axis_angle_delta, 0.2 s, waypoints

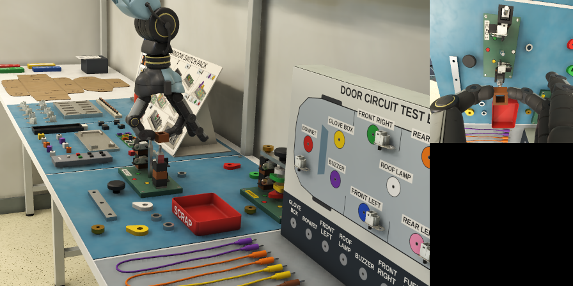R 648 27 141, 4 -2 -100, 99 -11 4, 21, tips 0 -25 157, 30 99 175, 0 20 159, -30 103 173. Base. Camera -37 -1268 564, 52 80 -28, 84 -54 4

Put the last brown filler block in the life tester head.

position: 0.1 0.5 0.1; rotation: 0.14 0.20 -0.97 2.1; gripper: 0.7; thumb: 0.0 1.4 -0.7; index: 0.0 0.0 0.0; middle: 0.0 -2.2 -1.1; ring: 0.0 0.5 -0.4
base: 0.0 0.0 0.0
